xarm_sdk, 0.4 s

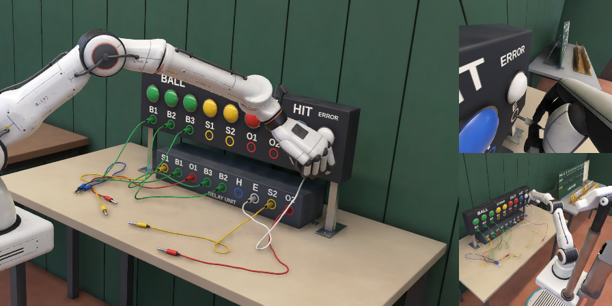R 769 -483 189, 44 2 -90, 5 -100 0, 0, tips 26 50 154, 26 77 157, 9 64 89, -14 62 79, -31 60 72. Base. Camera -699 -1235 755, 78 55 -30, 60 -80 7
arm.set_servo_cartesian([768.8, -483.4, 189.4, -179.9, -26.0, 2.9])
arm.set_gripper_position(0)
arm.move_thumb(26.0, 49.6, 154.4)
arm.move_index(26.1, 77.2, 156.7)
arm.move_middle(9.0, 63.9, 88.7)
arm.move_ring(-14.1, 61.6, 79.1)
arm.move_little(-31.4, 60.0, 71.7)
base.move(0.0, 0.0, 0.0)

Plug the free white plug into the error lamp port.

arm.set_servo_cartesian([777.7, -483.7, 195.2, -179.9, -26.1, 2.9])
arm.set_gripper_position(2)
arm.move_thumb(26.8, 56.2, 152.2)
arm.move_index(27.3, 71.2, 153.5)
arm.move_middle(8.9, 64.0, 88.9)
arm.move_ring(-15.2, 61.7, 78.1)
arm.move_little(-30.6, 59.6, 71.4)
